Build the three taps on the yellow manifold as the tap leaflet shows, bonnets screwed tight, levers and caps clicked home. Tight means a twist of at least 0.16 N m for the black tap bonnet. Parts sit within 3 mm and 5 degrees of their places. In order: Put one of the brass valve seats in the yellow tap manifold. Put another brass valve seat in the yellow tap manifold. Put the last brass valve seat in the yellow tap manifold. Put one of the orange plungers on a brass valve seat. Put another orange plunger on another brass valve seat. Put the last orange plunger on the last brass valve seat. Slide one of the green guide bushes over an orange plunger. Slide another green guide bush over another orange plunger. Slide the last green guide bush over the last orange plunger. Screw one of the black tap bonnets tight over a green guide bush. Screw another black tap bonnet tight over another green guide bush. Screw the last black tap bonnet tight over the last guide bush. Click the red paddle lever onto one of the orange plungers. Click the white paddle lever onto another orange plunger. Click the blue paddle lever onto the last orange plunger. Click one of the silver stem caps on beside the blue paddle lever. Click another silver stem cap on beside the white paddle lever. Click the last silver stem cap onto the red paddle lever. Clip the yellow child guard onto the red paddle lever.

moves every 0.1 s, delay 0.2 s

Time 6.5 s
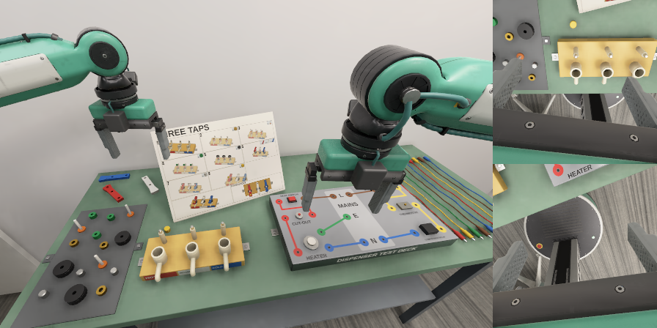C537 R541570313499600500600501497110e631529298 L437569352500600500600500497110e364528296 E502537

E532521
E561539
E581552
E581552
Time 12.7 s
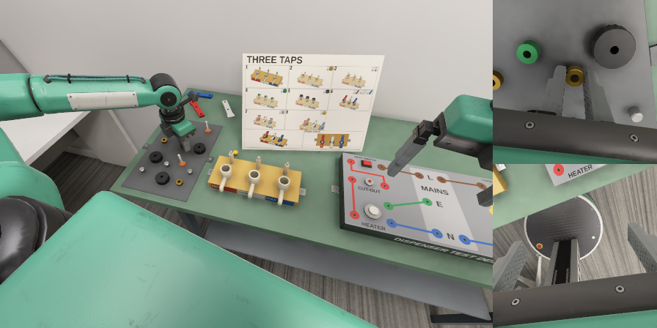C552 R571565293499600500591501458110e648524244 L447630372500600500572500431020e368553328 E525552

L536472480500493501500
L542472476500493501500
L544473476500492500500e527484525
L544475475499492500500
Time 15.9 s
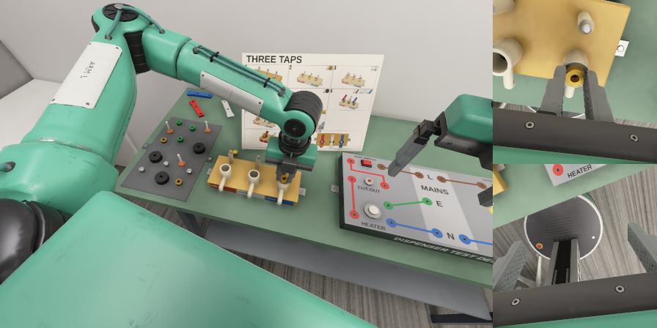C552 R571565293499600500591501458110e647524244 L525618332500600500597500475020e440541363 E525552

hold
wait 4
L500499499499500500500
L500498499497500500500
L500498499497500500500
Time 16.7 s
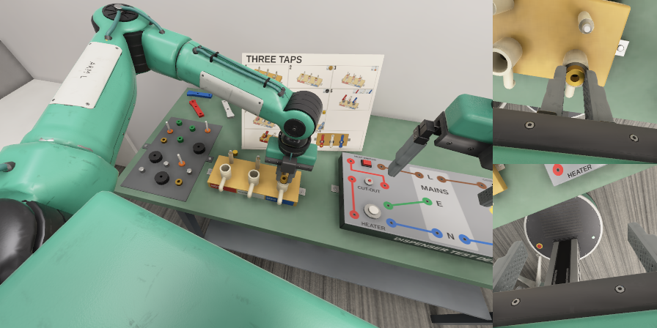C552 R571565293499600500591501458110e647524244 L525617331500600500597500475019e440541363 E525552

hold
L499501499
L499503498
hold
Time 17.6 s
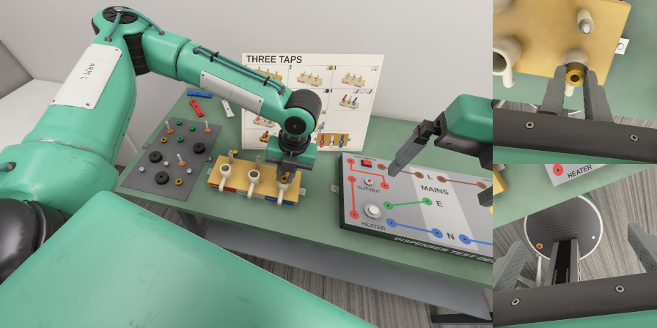C552 R571565293499600500591501458110e647524244 L525618331500600497597499475019e439542363 E525552

hold
L500499499499500500500
L500498499498500501500
L499498499497500501500
hold
L499500500
L500502500
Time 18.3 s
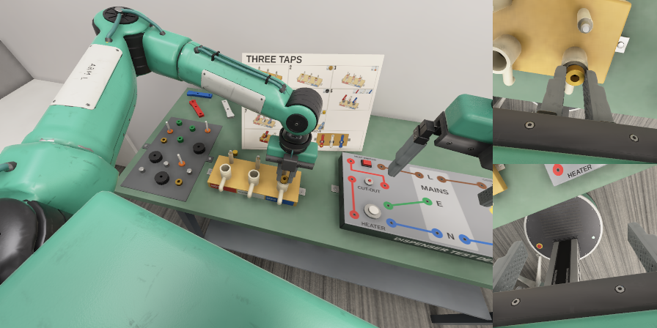C552 R571565293499600500591501458110e647524244 L525617331499600494597499475019e439543363 E525552

L500502499
L499499499
hold
hold
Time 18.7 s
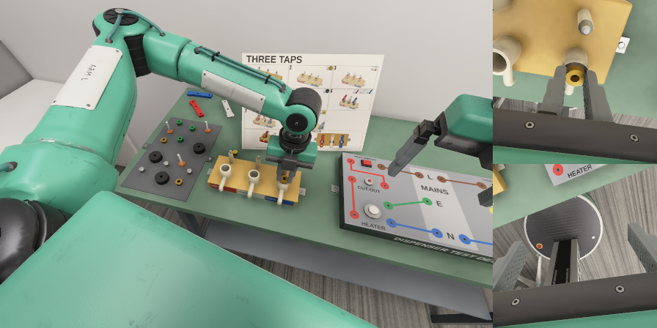C552 R571565293499600500591501458110e647524244 L525618331499600494597499475020e439543363 E525552

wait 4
L500499499500500501500
hold
L500498499500500501500
hold
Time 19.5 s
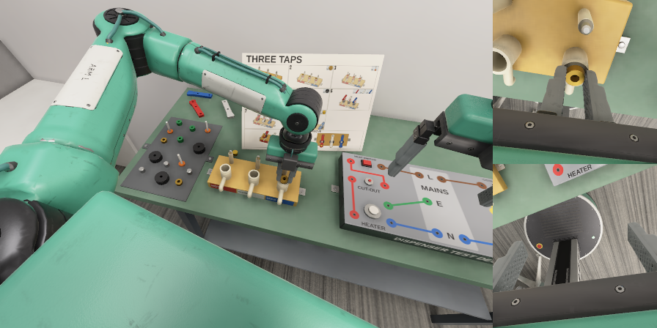C552 R571565293499600500591501458110e647524243 L525617331498600493597500475019e440543363 E525552

L499501499
L499503499
hold
L499499499
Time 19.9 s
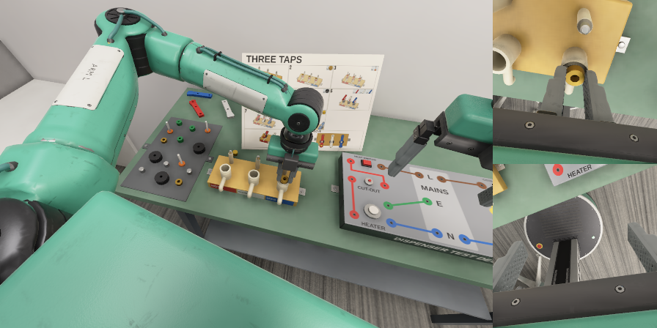C552 R571565293499600500591501458110e647524244 L525618331498600493597501475020e440543363 E525552

hold
hold
hold
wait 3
L498499499
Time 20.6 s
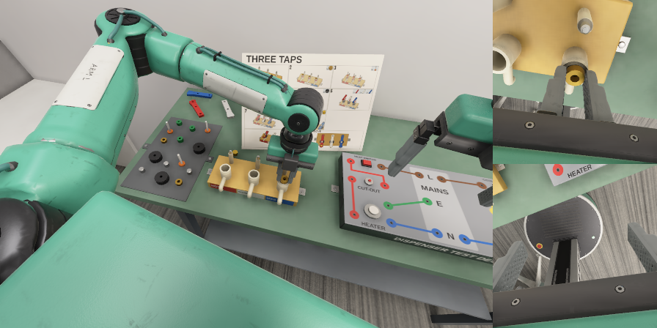C552 R571565293499600500591501458110e647524244 L525618331498600493597501475019e440543363 E525552

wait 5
L499499500
hold
hold
hold
hold
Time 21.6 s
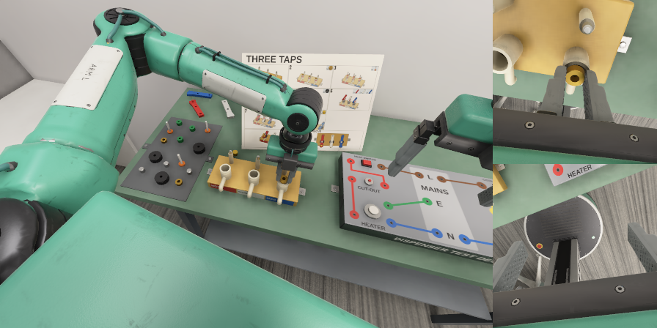C552 R571565293499600500591501458110e647524243 L525617331498600493597501475019e440543363 E525552

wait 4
L499500498
L499501498
L499501499
hold
hold
L499500499500500500510
hold
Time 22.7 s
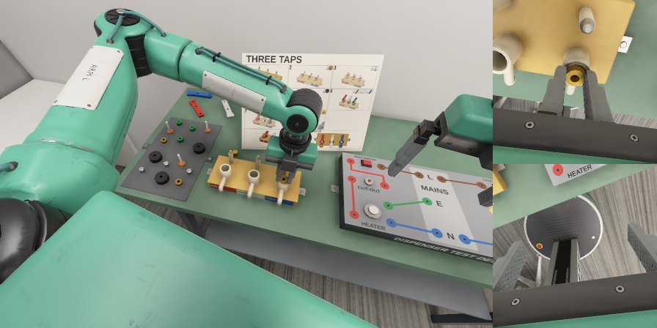C552 R571565293499600500591501458110e647524244 L525618331498600493597501475019e440543363 E525552

hold
L500499500
hold
L498496499
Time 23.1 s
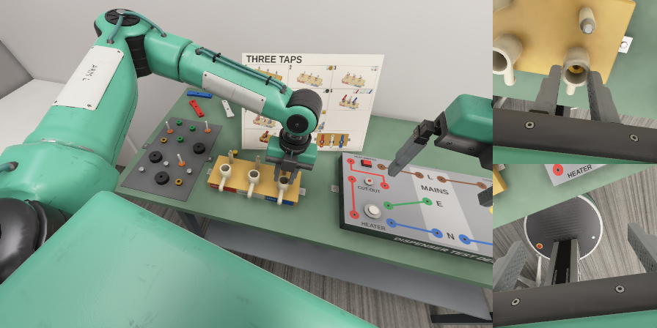C552 R571565293499600500591501458110e647524243 L525618331498600493597501475029e440543363 E525552

L495494499
L487492500500502500500
L478492502501503500503
L465492504501503499500
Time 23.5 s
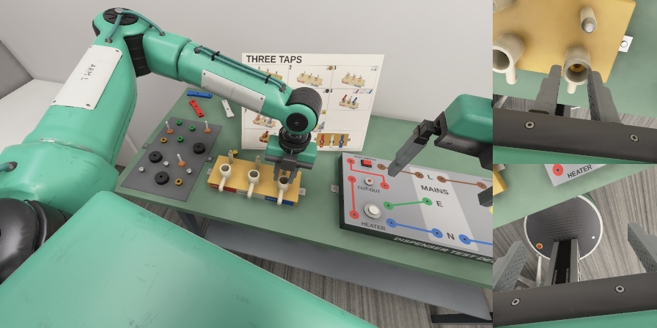C552 R571565293499600500591501458110e647524243 L523617331498600493597501475029e437543363 E525552

L456492504501504499500
L449493505501505499500e446498487
L447495505501505499500e441500483
L446498506501505500500e440503479
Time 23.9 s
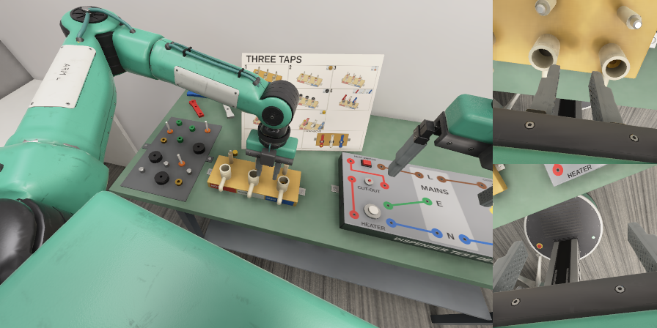C552 R571565293499600500591501458110e647524243 L508613333498600495595500469032e418541359 E525552

L446501505501505500500e441505474
L446505505501505500500
L447508505501505500500
L447513505501505500500
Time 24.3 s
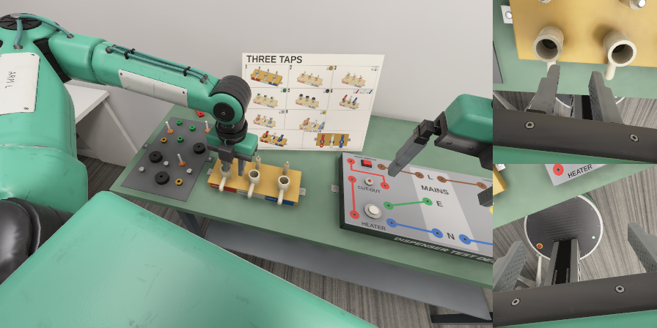C552 R571565293499600500591501458110e647524243 L485613335499600497593499462032e391543347 E525552

L447518505501505500500
L449520505502505500500
L454520505502505500500
L463519504501504500500
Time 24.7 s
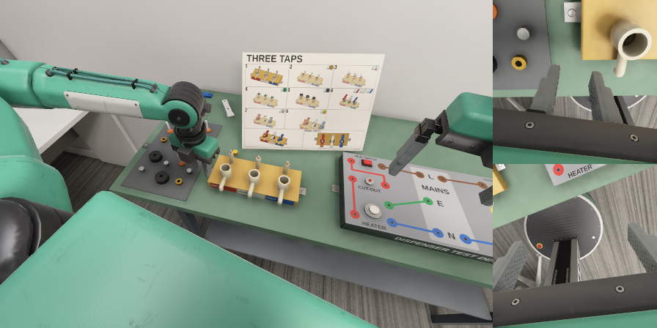C552 R571564293499600500591501458110e647524244 L462619338500600498590499455032e368551328 E525552

L473517502
L485512501501501500500
L494507500
hold
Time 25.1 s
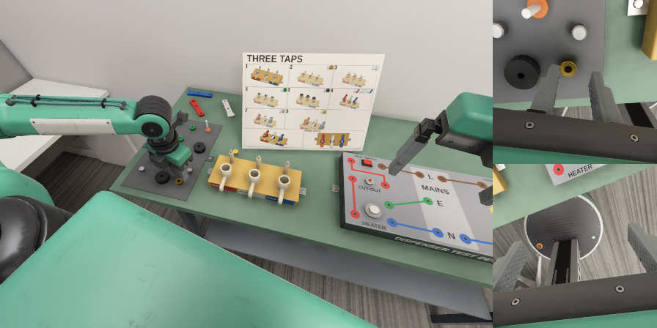C552 R571564294499600500591501458110e648524244 L447628340500600499587500451032e359555315 E525552

L500500499
hold
hold
hold
hold
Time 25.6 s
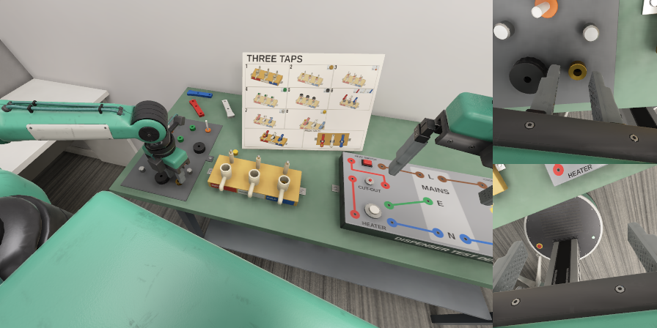C552 R571564294499600500591501458110e647524244 L446629340500600500587500451032e359555315 E525552

L501499499
L502499499
hold
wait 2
L500502498
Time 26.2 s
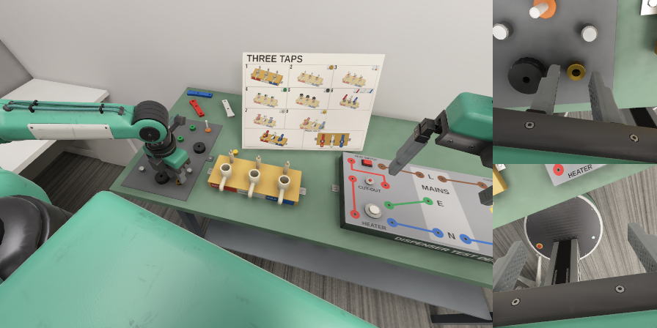C552 R571564294499600500591501458110e647524244 L447629340500600500587500451032e359555315 E525552

L500505498
L501506498
L501506498
L501505498
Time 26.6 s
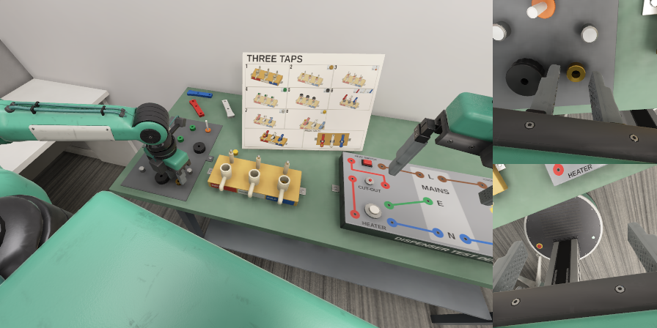C552 R571564294499600500591501458110e647524244 L447631340500600500587500451032e359555316 E525552

L500503499
hold
hold
L500499498500500500485
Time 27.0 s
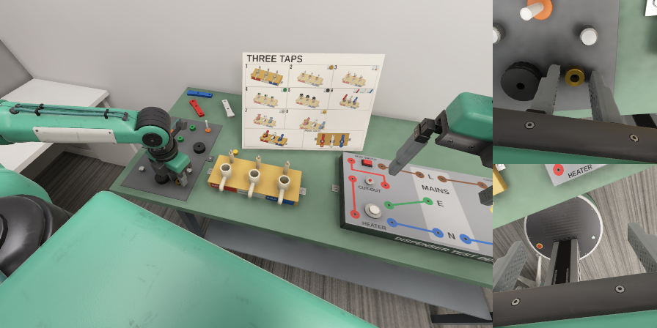C552 R571564294499600500591501458110e647524244 L447633340500600500587500451032e360556316 E525552

hold
hold
hold
hold
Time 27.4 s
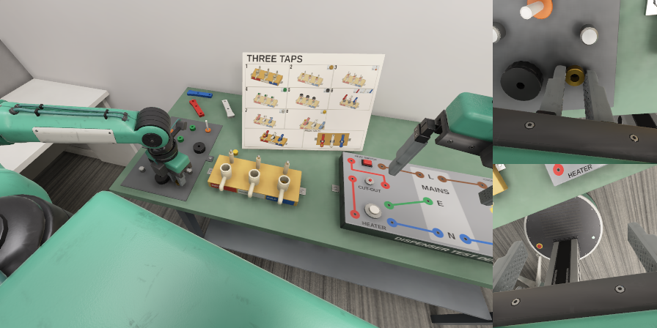C552 R571564294499600500591501458110e647524244 L447633339500600500587500451020e360556316 E525552

hold
L505493499
L510486499500499500500e507495512
L520479498500497500500e514492520
L529474497500496500500e522489529
L537472497500496501500e530487538
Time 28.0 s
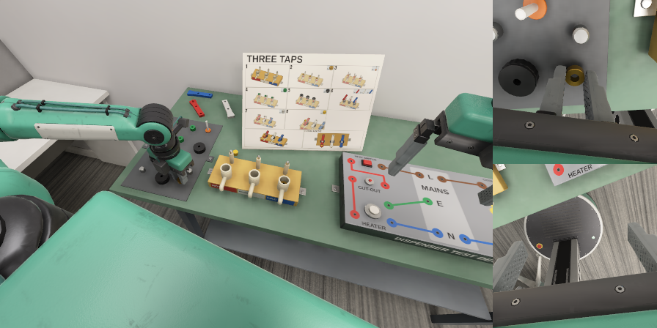C552 R571565294499600500591501458110e648524244 L451629339500600500588500453020e363554321 E525552

L543471497500495501500e538485543
L545474496500494500500e542483541
L546477495500494500500e545481539
L546485496500494500500
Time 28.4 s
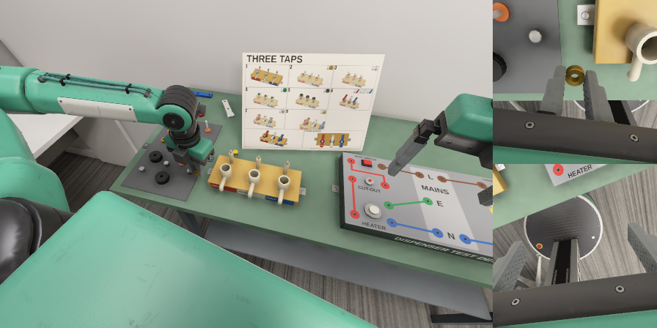C552 R571565294499600500591501458110e647524244 L469617338500600500591500460020e377548337 E525552

L546492496500494500500
L546498497500494499500
L544502497500495499500
L539504496500495500500
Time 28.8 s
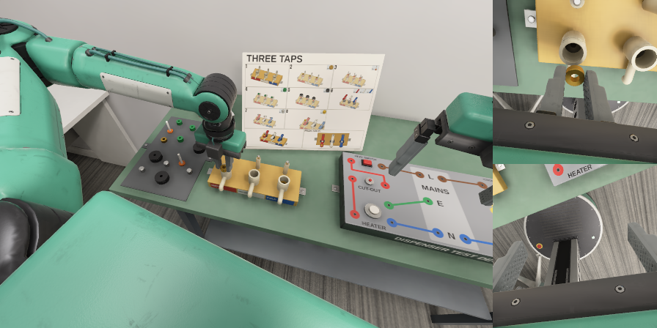C552 R571564293499600500591501458110e647524244 L489612337500600500595500468020e399542352 E525552

L533504497501496500500e540496515
L523503498501497499500
L513501498500498499500
L505500498
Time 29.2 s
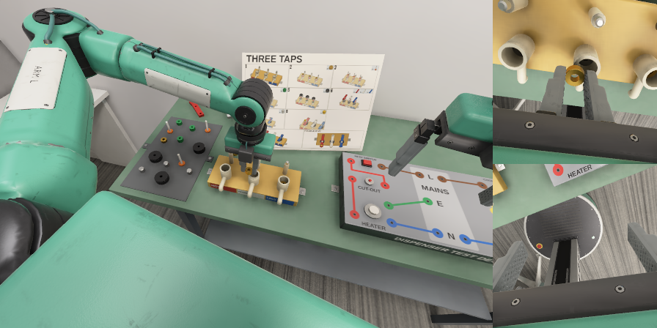C552 R571565293499600500591501458110e647524244 L503615336499600500597501474020e415541358 E525552

hold
hold
hold
hold
hold
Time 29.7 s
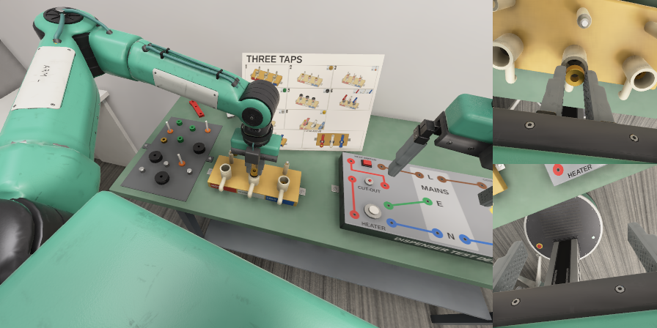C552 R571565293499600500591501458110e647524244 L505615336500600500597500475020e416542359 E525552

L499500500
L498500500
hold
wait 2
L500500499
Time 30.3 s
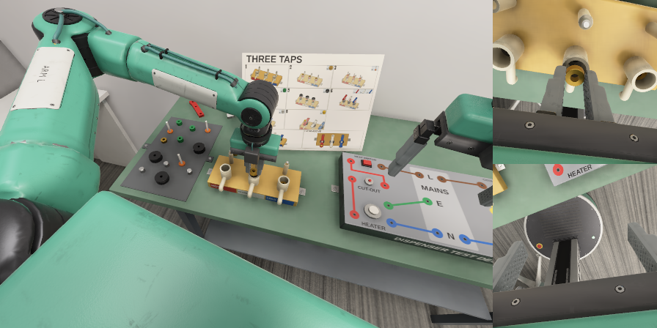C552 R571565293499600500591501458110e647524244 L504615336500600500597500475020e416542359 E525552

L501501500
L501503500
L500504499
L500504499
L500504499
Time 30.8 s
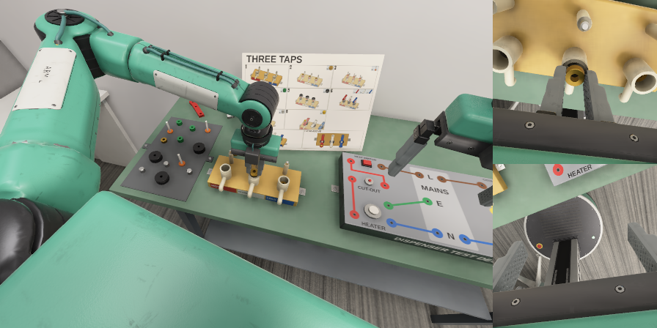C552 R571565293499600500591501458110e647524244 L505616336500600500597500475020e416543359 E525552

L499503499
L499499499500500500497
hold
hold
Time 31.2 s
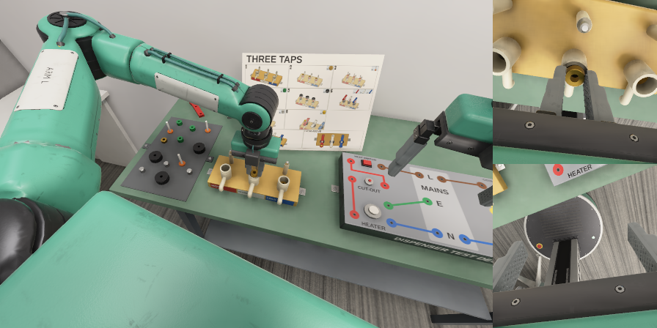C552 R571565293499600500591501458110e647524244 L505617337500600500597500475020e416543359 E525552

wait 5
L499498499
hold
hold
L500500499
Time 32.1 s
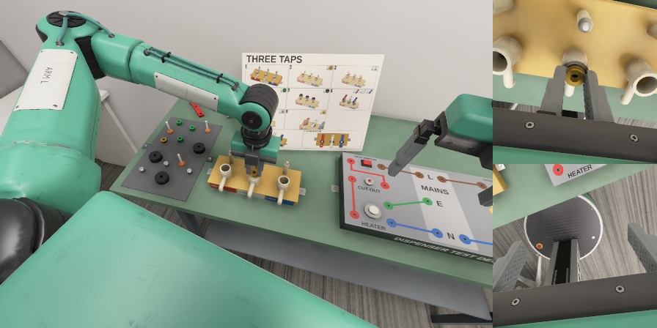C552 R571565293499600500591501458110e647524244 L504617336500600500597500475020e416543359 E525552

L500502499
L500502499
L499502499
hold
hold
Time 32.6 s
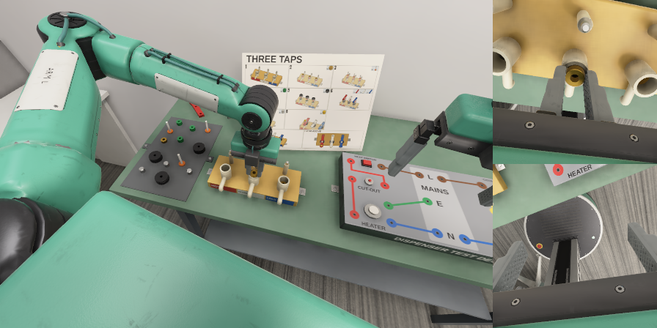C552 R571565293499600500591501458110e647524244 L505618336500600500597500475020e416544359 E525552

hold
L500499499500500500509
hold
hold
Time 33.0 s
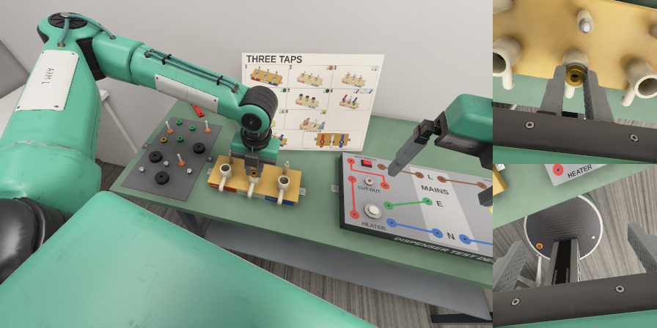C552 R571565293499600500591501458110e647524244 L504618336500600500597500475020e416544359 E525552

hold
L499497500
L498494500
L493490503
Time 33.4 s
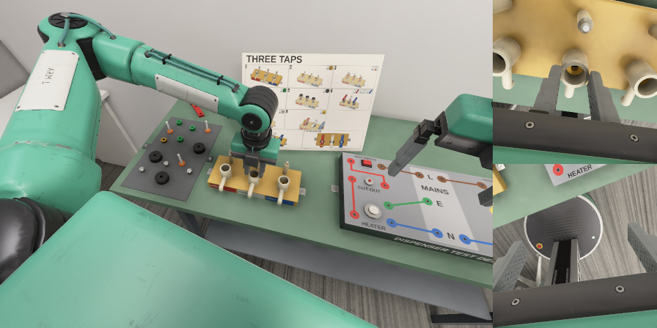C552 R571565293499600500591501458110e647524244 L504618336500600500597500475029e416544359 E525552

L486487507
L476487513500500500503
L467487519
L460490522
